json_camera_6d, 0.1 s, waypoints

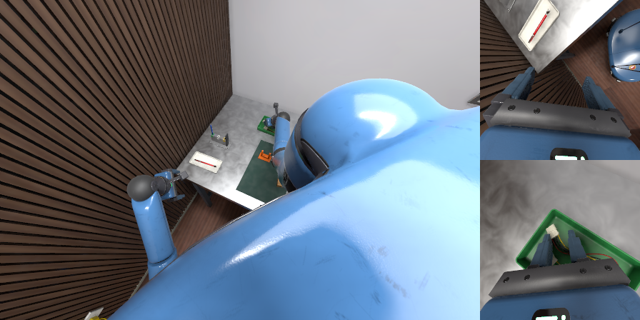R 188 -252 1072, -18 -14 97, 96 -25 14, 32. L -264 104 682, 7 11 99, 24 96 -12, 94. Base. Camera 822, 0 -51 -86
{"right": {"position": [0.188, -0.252, 1.072], "rotation": [-0.220, -0.958, -0.182, 0.958, -0.247, 0.144], "gripper": 0.032}, "left": {"position": [-0.264, 0.104, 0.682], "rotation": [0.969, -0.242, -0.042, 0.235, 0.965, -0.120], "gripper": 0.094}, "base": [0.000, 0.000, 0.000]}

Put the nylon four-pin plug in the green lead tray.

{"right": {"position": [0.188, -0.252, 1.072], "rotation": [-0.220, -0.958, -0.183, 0.958, -0.247, 0.144], "gripper": 0.034}, "left": {"position": [-0.264, 0.104, 0.682], "rotation": [0.969, -0.245, -0.043, 0.237, 0.962, -0.136], "gripper": 0.094}, "base": [0.000, 0.000, 0.000]}
